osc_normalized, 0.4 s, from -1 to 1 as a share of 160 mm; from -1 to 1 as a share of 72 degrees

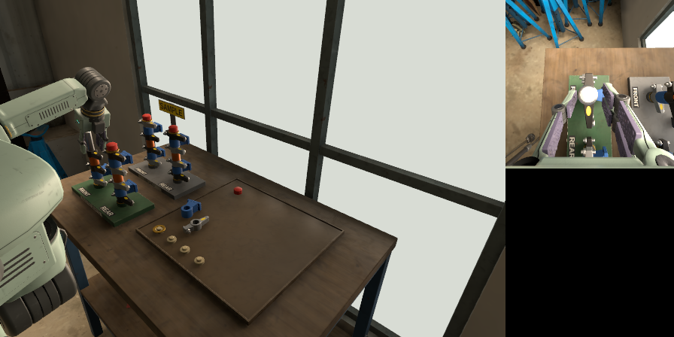R 714 353 996, 16 41 -90, 93 -36 0, 43. Base. Camera 0 -486 1443, 82 32 -47, 37 -93 2

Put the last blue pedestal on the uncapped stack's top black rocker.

[0.082, -0.450, 0.343, 0.003, -0.001, -0.116, 0.28, 0.000, 0.000, 0.000]
